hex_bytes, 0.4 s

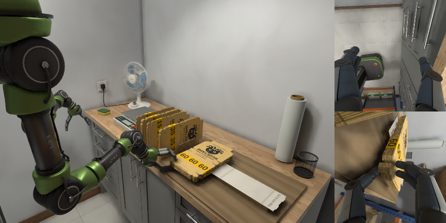R 27 569 829, 91 35 21, 34 -94 7, 29, tips 0 -28 146, 12 19 144, -12 18 144. L -629 611 1317, 1 100 3, 85 -2 52, 126, tips 0 75 145, 12 -74 147, -12 -74 147. Base. Camera 1538, 0 36 93, 100 0 0

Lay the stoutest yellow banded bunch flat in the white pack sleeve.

76280E64A85F7DE8A9C4680080080080081280780080E807800800800800800800000800800800800800800800800800800800800
